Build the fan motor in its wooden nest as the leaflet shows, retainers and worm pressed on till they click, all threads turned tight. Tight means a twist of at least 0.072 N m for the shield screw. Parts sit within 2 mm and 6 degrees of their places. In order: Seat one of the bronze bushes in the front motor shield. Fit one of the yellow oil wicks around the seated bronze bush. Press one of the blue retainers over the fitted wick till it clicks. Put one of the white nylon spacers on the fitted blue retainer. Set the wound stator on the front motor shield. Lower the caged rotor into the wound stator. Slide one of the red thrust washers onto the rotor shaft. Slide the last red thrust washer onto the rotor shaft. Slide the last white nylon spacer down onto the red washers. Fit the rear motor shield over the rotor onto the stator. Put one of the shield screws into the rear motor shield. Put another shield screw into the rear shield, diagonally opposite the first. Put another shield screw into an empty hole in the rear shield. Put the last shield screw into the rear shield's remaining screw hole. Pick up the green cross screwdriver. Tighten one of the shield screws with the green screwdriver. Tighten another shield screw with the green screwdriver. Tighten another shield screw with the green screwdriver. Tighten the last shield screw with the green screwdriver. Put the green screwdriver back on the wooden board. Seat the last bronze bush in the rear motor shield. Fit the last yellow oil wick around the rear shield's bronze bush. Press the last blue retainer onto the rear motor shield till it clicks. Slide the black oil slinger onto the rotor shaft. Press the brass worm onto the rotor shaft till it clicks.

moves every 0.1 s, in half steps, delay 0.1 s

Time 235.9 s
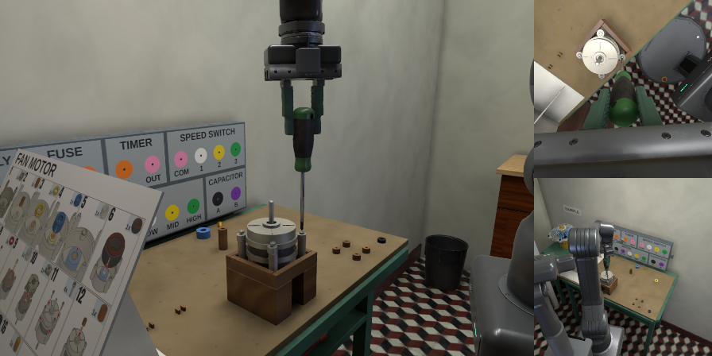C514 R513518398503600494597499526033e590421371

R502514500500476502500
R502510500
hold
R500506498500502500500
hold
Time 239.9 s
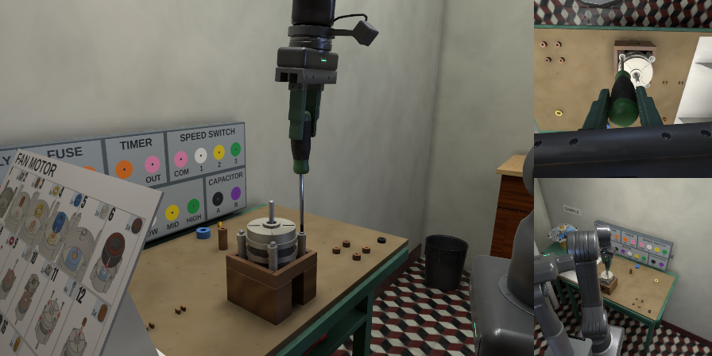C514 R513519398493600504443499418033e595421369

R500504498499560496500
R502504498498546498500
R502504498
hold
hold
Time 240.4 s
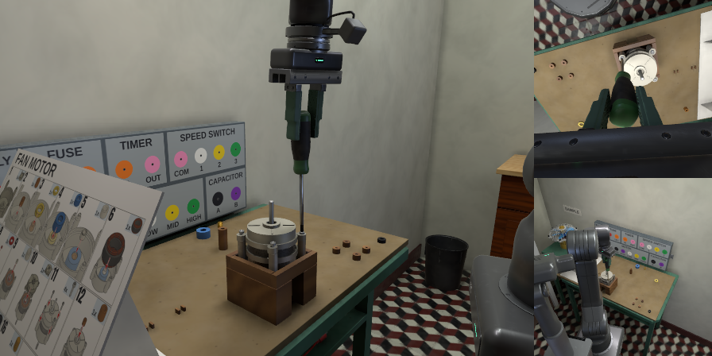C514 R513519398496600505422500437032e594421369

R500502500498496498500
R500498498498486498500
R502480498498488500500
R502462498498488500500
R500466498500462500500
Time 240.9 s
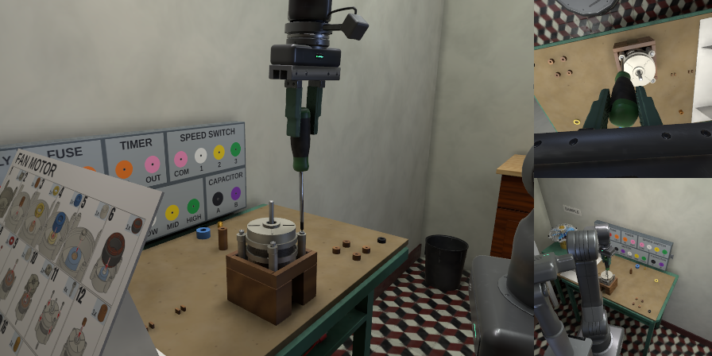C514 R512517398496600504427500432032e595421369

R496484497500430500500
R495494493498406500500
R491496491498394500500
R488496486500390502500
R486496484500390502500
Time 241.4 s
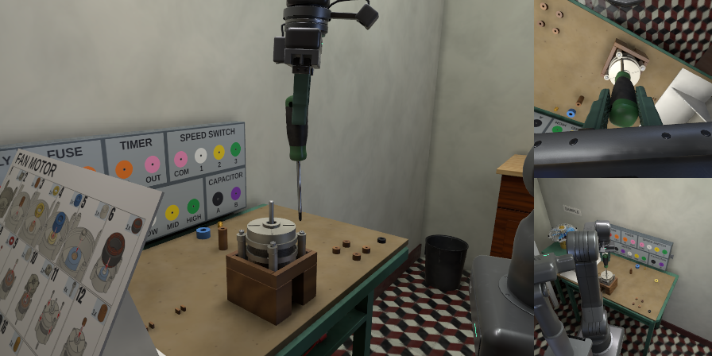C514 R511513396494600499493499400032e596421369

R484498482500388500500
R484498482500388500500
R482498481500388500500
R482498481500388500500
R483500480498388500500
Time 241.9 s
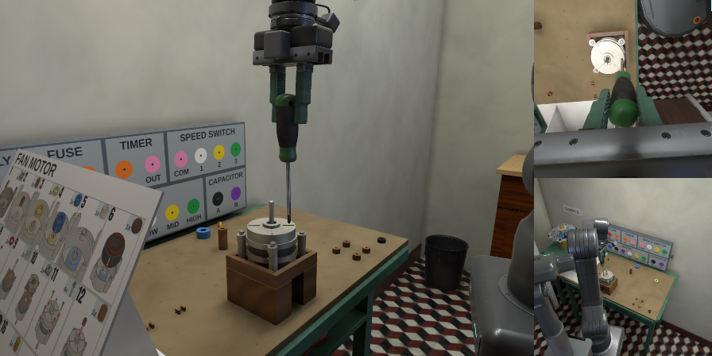C514 R506513391497600495582499443032e591421370

R485502480498390500500
R486502482498390500500
R486500484500388500500
R488500486500388502500
R491502489498388502500
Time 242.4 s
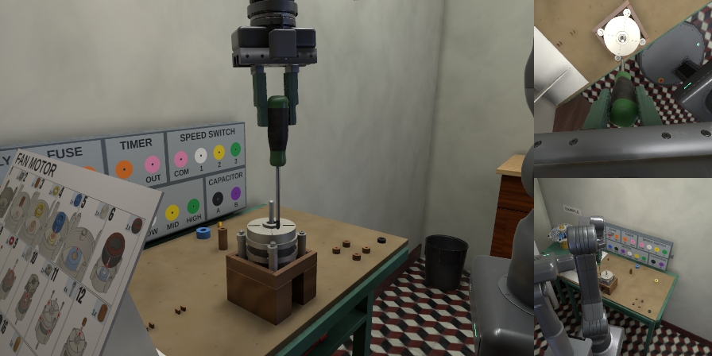C514 R502513386504600495591498541032e584422369

R495502493498388500500
R497502496500396500500
R498500498500434500500
hold
hold
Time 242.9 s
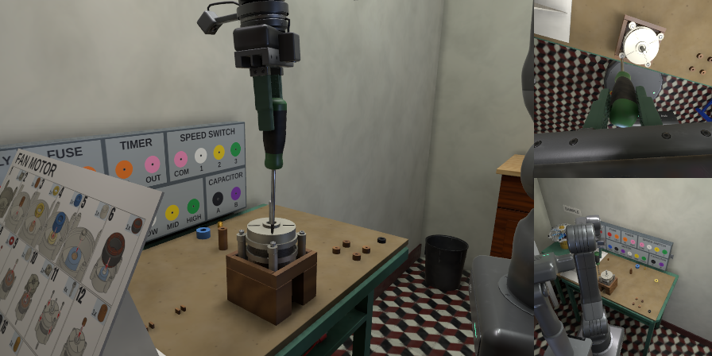C514 R500514385507600499533499594032e581423369

R504500501500500500500
hold
R502508500
R502518500500500502500
R502524500
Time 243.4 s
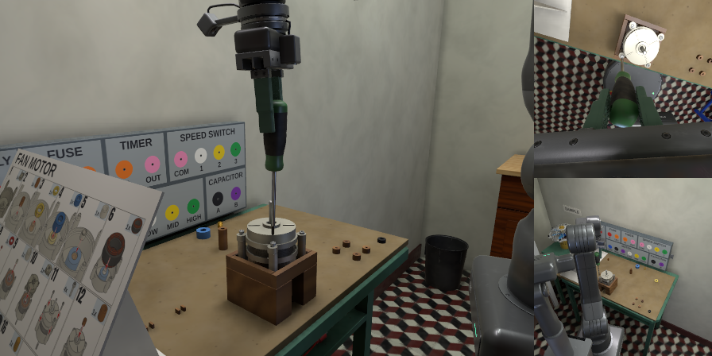C514 R500515385507600499533499594032e581423368

R502520500
R502510500
hold
hold
R502502500500546500500
R500502500500592500500
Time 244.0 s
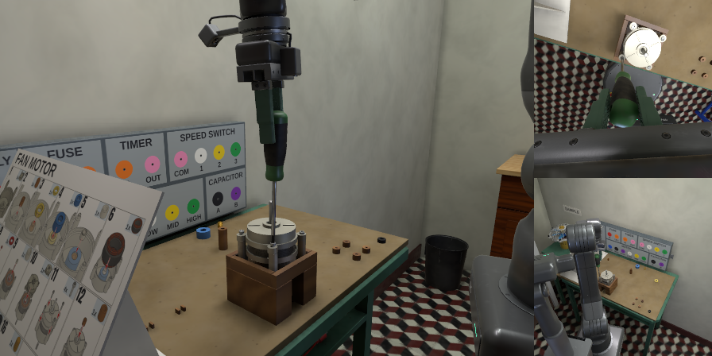C514 R500519385507600499533499594032e579423368

R500502500500612500500
R500502500500614500500
R502502500500616500500
R502502500500616500500
R502502500500614500500
